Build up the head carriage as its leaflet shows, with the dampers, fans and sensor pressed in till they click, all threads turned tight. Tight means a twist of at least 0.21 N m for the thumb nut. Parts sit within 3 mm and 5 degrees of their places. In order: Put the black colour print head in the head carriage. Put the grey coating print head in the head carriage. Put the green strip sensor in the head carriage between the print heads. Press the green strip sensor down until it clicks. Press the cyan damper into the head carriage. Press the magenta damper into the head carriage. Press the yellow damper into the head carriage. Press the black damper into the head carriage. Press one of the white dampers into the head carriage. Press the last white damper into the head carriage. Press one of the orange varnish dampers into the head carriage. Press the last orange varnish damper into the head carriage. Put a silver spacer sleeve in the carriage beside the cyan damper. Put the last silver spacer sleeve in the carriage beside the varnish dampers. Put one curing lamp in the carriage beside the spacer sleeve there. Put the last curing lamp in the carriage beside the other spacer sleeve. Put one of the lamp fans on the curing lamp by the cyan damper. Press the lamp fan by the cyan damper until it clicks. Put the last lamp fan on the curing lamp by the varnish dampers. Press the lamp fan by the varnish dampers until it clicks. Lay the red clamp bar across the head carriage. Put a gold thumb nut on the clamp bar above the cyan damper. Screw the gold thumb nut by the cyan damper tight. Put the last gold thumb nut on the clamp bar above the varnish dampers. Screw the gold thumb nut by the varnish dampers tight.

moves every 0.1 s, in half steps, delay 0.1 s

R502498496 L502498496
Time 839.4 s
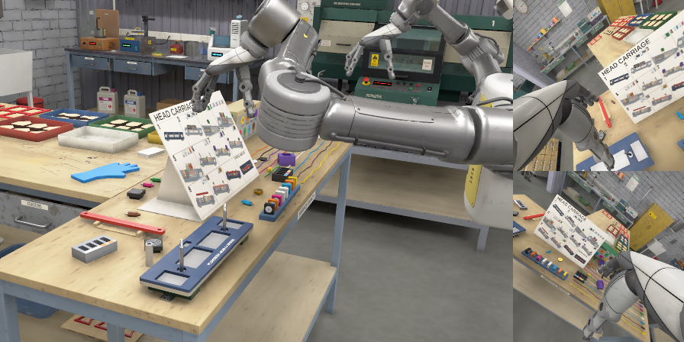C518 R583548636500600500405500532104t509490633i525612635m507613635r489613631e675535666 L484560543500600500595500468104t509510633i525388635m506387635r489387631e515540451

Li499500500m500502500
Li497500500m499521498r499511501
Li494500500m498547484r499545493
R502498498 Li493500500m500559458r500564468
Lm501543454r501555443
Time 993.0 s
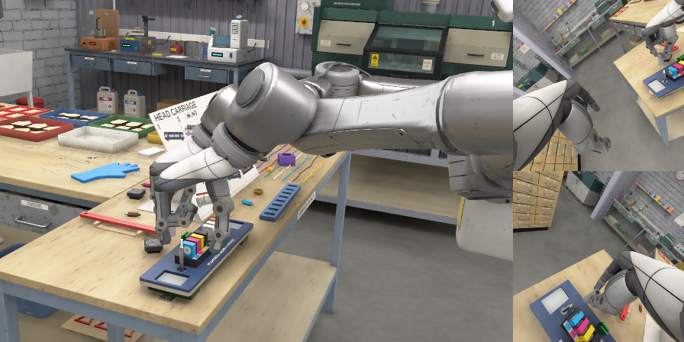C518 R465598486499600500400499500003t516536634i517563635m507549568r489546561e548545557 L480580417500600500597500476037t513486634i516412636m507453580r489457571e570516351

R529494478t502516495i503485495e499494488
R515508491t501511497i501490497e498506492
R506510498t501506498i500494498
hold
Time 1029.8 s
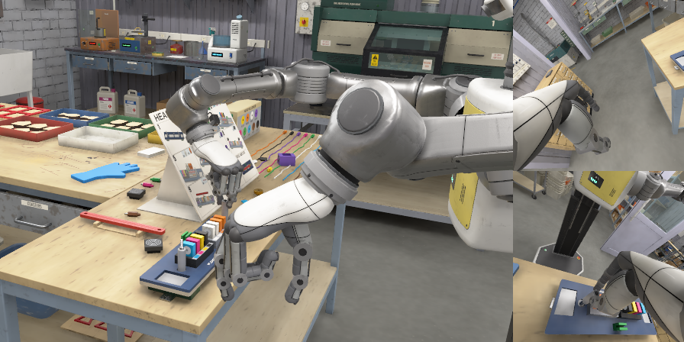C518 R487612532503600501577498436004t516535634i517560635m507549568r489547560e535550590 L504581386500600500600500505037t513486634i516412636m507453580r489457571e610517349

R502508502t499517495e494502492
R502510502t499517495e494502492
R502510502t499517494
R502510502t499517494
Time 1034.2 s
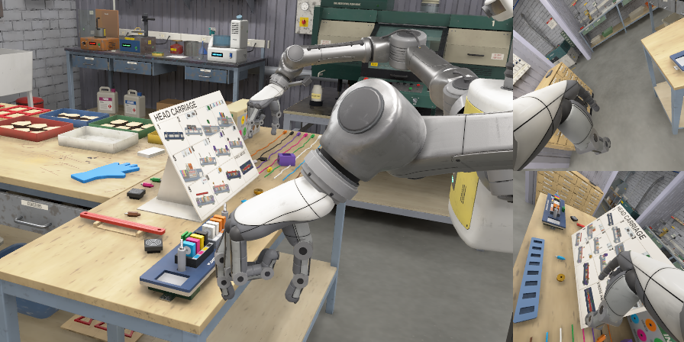C518 R508598649500600498411499455049t511506634i516595635m507547580r489543571e613530645 L504580386500600500600500505037t513486634i516412636m507453580r489457571e610517349

R486514619504566500500
R466524612504564500500
R449538601504564500500
R429550584504562500500
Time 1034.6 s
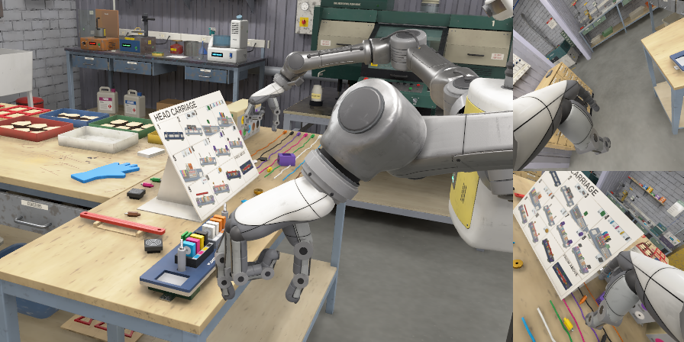C518 R504602673500600498400500500049t511506634i516595635m507547580r489543571e607533645 L505581386500600500600500505037t513486634i516412636m507453580r489457571e610517349

R418562568504556500500e393540478
R421572550504540500500
R436574535504522502500
R463566518504510502500
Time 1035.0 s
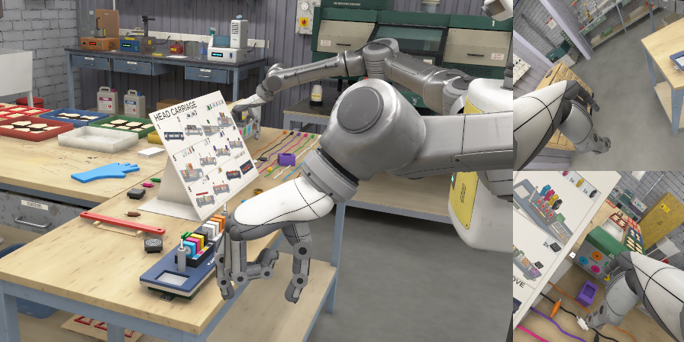C518 R489615687500600498406501535049t511506634i516595635m507547580r489543571e586543640 L504581386500600500600500505037t513486634i516412636m507453580r489457571e610517349

R484550505
R496526498
hold
hold
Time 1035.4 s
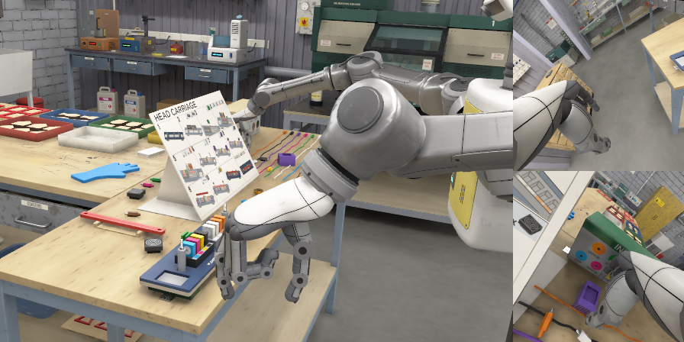C518 R485624689500600499407500537049t511506634i516595635m507547580r489543571e583548639 L504580387500600500600500505037t513486634i516412636m507453580r489457571e610517349

hold
R500498498
Ri500499500
R502506498t501504500i500495500
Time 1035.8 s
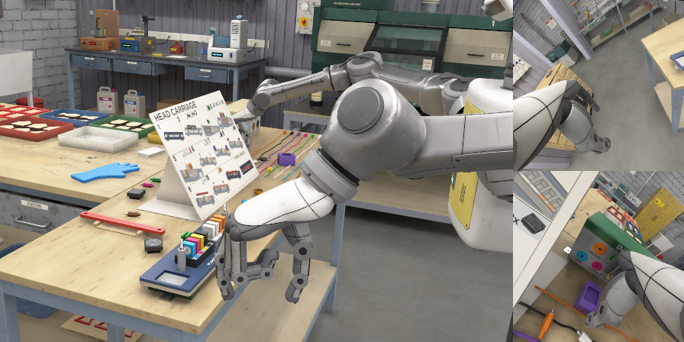C518 R485624689499600500407500537049t511506634i516595635m507547580r489543571e582548639 L504581386500600500600500505037t513486634i516412636m507453580r489457571e610517349

R502522498t501505500i500494500
R502532498i500494500
R502532500t501504500i500494500
R502520500t501504500i500494500
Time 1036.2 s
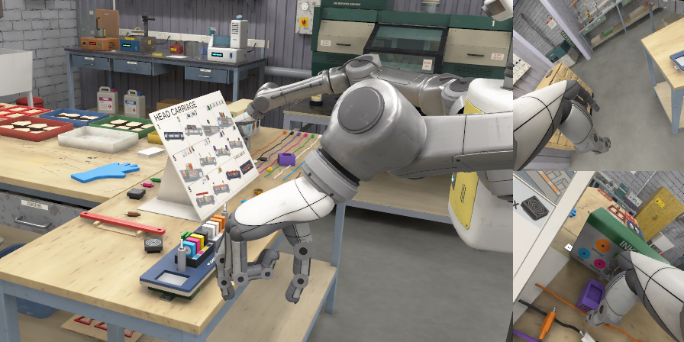C518 R485629689500600500407500537041t512511634i516589635m507547580r489543571e581552639 L504581386500600500600500505037t513486634i516412636m507453580r489457571e610517349

Ri500495500
Rt500503500i500495500
Ri500500501
Rt499499500i500499500
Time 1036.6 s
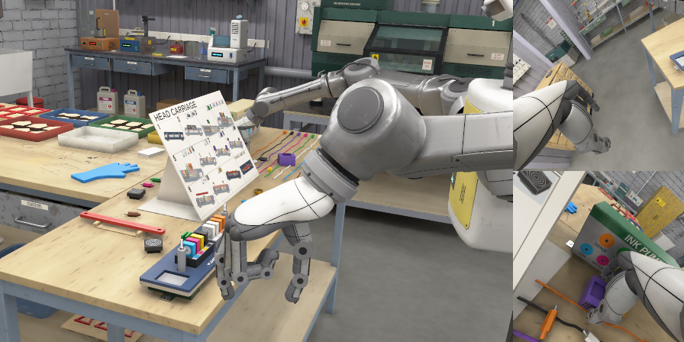C518 R485631689499600500407500537036t513514634i516585636m507547580r489543571e581552639 L504581386500600500600500505037t513486634i516412636m507453580r489457571e610517349

R502498498t500509499i501489498m500500498r500500499
Rt501519498i502479496m500500496r500500497
R502498498500500498500t502525496i503475494
Rt502525496m500500497r500500497
Rt502527495i503475494m500500497r500500497
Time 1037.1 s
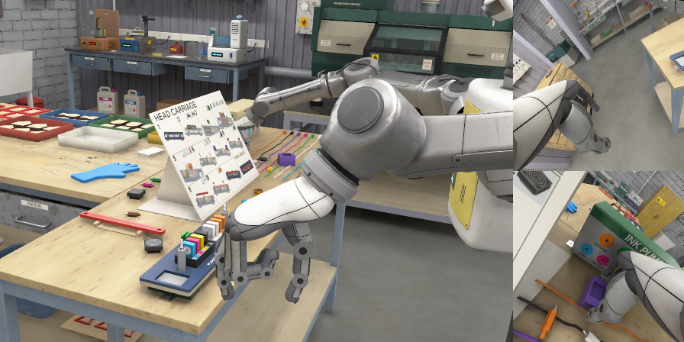C518 R485631689500600500407500537033t513515634i517581635m507547576r489543568e580553638 L504581386500600500600500505037t513486634i516412636m507453580r489457571e610517349

Rt502527495m500500497r500500497
R504488498t502527495m500500497r500500497
R508476496t502527495m500500497r500501497e506478500
R521462489t502527495m500500497r500501497
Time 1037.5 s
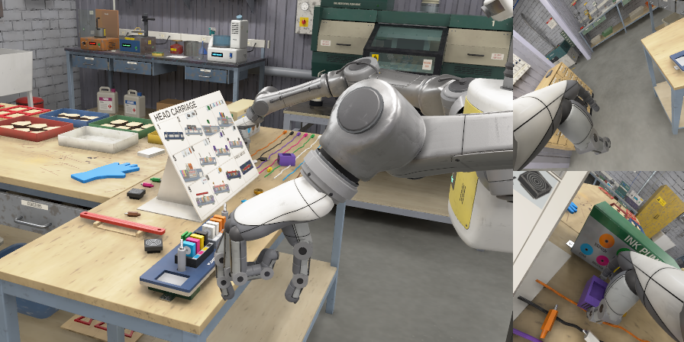C518 R485629689500600500407500537033t513515634i517581635m507547573r489544564e581550639 L504581387500600500600500505037t513486634i516412636m507453580r489457571e610517349

R539452480t502527495m500500497r500501497
R568444470t502527495m500500497r500501498
R590438459t502527495m500501497
R601436447t502527495r500502499
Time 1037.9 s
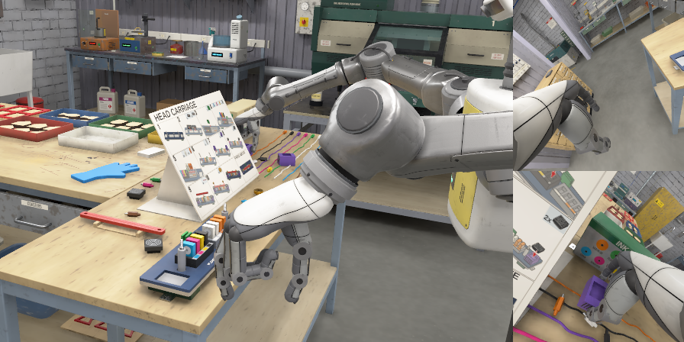C518 R497619684500600501407500537033t513515634i517581635m507548569r489545561e599537644 L504581386500600500600500505037t513486634i516412636m507453580r489457571e610517349

R601436437t502527495
R590436425498500500500t502527495
R577438410t502527495
R558442395t502527495
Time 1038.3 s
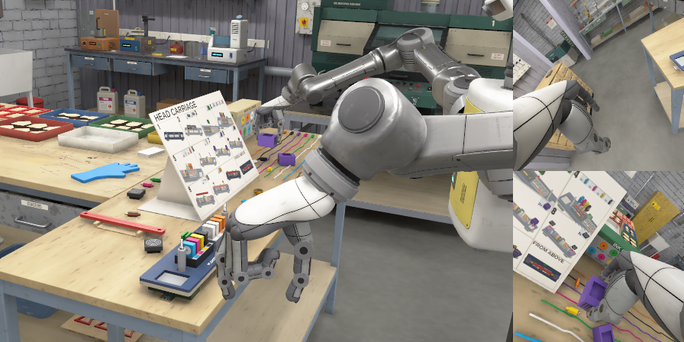C518 R516606668499600501407499537033t513515634i517581635m507548568r489547560e623528646 L505580386500600500600500505037t513486634i516412636m507453580r489457571e610517349

R540446384t502527495
R523456377498500498500t502527495
R505468372t502527495
R491484369t502527495
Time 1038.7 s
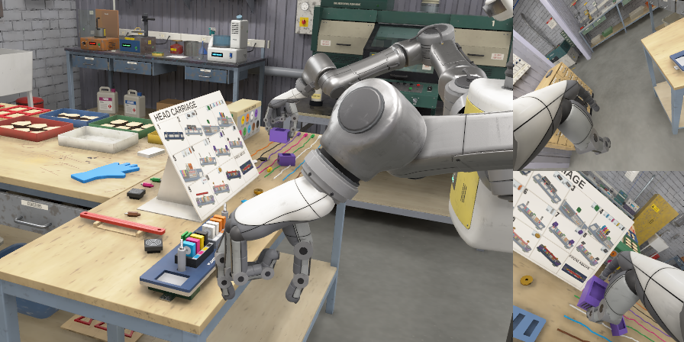C518 R521597644499600501407499538033t513515634i517581635m507548568r489547560e631526645 L504580386500600500600500505037t513486634i516412636m507453580r489457571e610517349

R481496367t502527495e448498501
R475506368t502527495e428500500
R471510370t502527495e416506500
R467516372t503527495e400510495
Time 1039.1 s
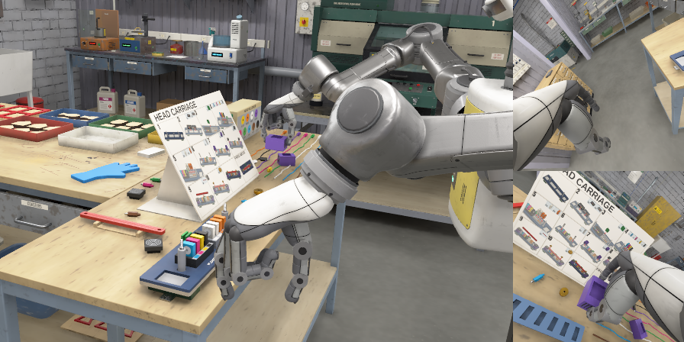C518 R516598616500600501407500538033t513515634i517581635m507548568r489547560e618526645 L504581386500600500600500505037t513486634i516412636m507453580r489457571e610517349

R465520376t503527495e390514488
R462524378t503527495e379518478
R460526378498500500500t503527495e374520467
R458526378t503527495e372520457
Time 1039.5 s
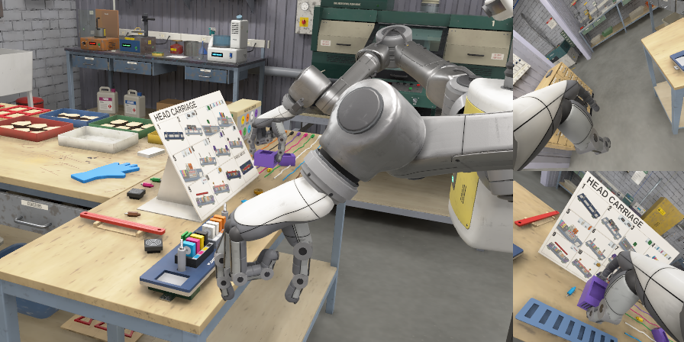C518 R507604590500600500407500538033t513515634i517581635m507548568r489547560e594529641 L504581386500600500600500505037t513486634i516412636m507453580r489457571e610517349

R458528380t503527495
R460530380t503527495
R460532380t503527495
R460534384t503527495e386532418
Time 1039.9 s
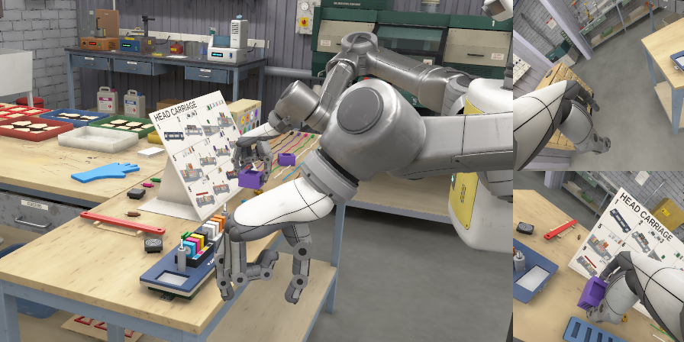C518 R498610565501600500407501538033t513515634i517581635m507548568r489547560e568536629 L504581386500600500600500505037t513486634i516412636m507453580r489457571e610517349

R462534388t503527495e396530412
R467532402500500502500t503527495e416526419
R476528425t503527495e439530435
R486524453t503527495e462526456
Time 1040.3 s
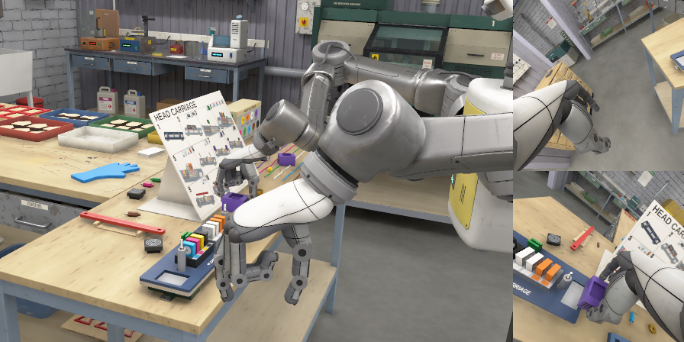C518 R490618544500600500408500538033t513515634i517581635m507548568r489547560e550541613 L504581386500600500600500505037t513486634i516412636m507453580r489457571e610517349

R495520478t503527495
R500514494t503527495
Rt503527495
Rt503527495
